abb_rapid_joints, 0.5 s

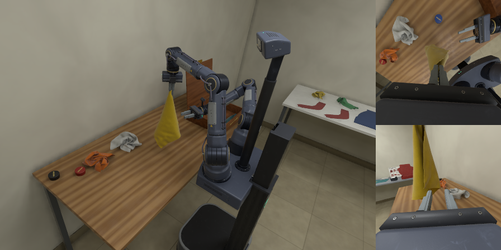R joints 57 55 52 120 65 33 -156, 457 -69 225, 38 93 -3, 93 -38 0, 31. L joints -59 39 -56 59 12 100 145, 475 67 432, 0 0 -100, -71 -71 0, 2. Torso joints 593. Base. Camera -261 1013 1006, 44 -71 -55, -80 -59 11
T_ROB_R: MoveAbsJ [57.2,54.9,52.1,120.2,64.7,32.8,-156.0], vmax, fine, tool0;
T_ROB_R: g_MoveTo 31.3;
T_ROB_L: MoveAbsJ [-58.7,38.7,-56.1,59.4,11.7,99.7,145.0], vmax, fine, tool0;
T_ROB_L: g_MoveTo 1.9;
Set_torso [592.9];
Set_base [0.0,0.0,0.0];

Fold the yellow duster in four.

T_ROB_L: MoveAbsJ [-58.6,38.7,-56.2,59.3,11.7,99.7,145.0], vmax, fine, tool0;
T_ROB_L: g_MoveTo 0.2;
Set_base [0.0,-0.2,0.0];
